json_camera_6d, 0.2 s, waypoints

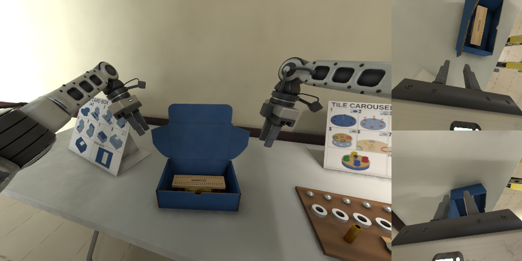R 227 31 459, -17 90 41, -5 41 -91, 34. L -191 -3 515, 46 82 33, -5 40 -91, 34. Base. Camera 411, 0 -91 -42
{"right": {"position": [0.227, 0.031, 0.459], "rotation": [0.984, 0.176, 0.027, -0.047, 0.406, -0.913], "gripper": 0.034}, "left": {"position": [-0.191, -0.003, 0.515], "rotation": [0.885, -0.406, -0.230, -0.054, 0.400, -0.915], "gripper": 0.034}, "base": [0.000, 0.000, 0.000]}

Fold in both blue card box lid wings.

{"right": {"position": [0.223, 0.006, 0.486], "rotation": [0.979, 0.200, 0.038, -0.047, 0.405, -0.913], "gripper": 0.034}, "left": {"position": [-0.191, -0.004, 0.515], "rotation": [0.884, -0.406, -0.230, -0.054, 0.400, -0.915], "gripper": 0.034}, "base": [0.000, 0.000, 0.000]}
